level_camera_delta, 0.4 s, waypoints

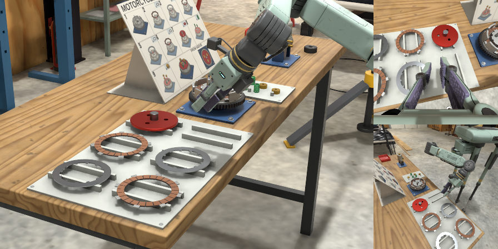R 47 504 1284, -50 77 38, 60 -1 80, 20. Base. Camera 626, 1 40 92, 100 -2 0

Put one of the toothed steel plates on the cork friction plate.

R493561469499503501500 B500500500
